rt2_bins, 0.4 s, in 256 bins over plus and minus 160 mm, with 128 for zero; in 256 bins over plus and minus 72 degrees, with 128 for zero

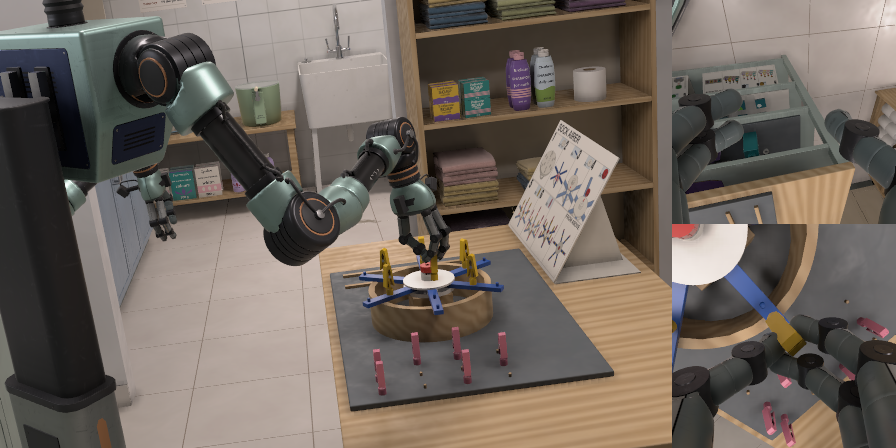R 449 -428 185, 9 -20 -98, 5 -98 21, 0, tips 0 -8 143, 12 12 147, -12 -4 141. L 418 279 174, 25 0 -97, 79 58 20, 54, tips 0 36 145, 12 -35 147, -12 -35 146. Base. Camera -914 -1379 789, 72 62 -30, 62 -78 -12

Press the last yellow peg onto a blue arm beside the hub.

0 130 133 119 128 127 128 254 128 128 129 128 127 128 128 128 128 127 128 128 128 128 128 144 128 128 128 128 128 128 128 128 128 128 128 128
